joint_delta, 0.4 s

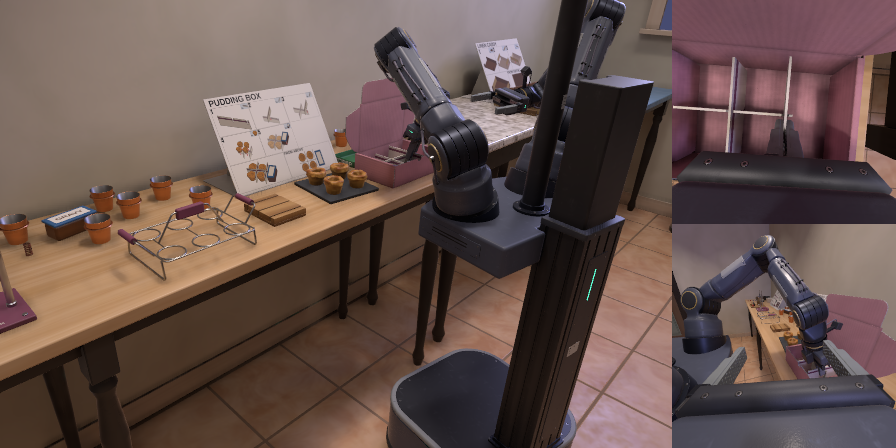R joints 56 19 14 117 49 90 29, 338 -232 247, 19 98 -7, 98 -18 11, 110. L joints -20 63 28 87 -72 58 93, 503 -82 57, 33 6 -94, 16 -99 -1, 2. Torso joints 556. Base. Camera -699 1095 598, 73 -53 -44, -58 -82 3

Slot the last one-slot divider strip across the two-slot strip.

R500500500499500500501500 L500516488501486482514498 B500500500
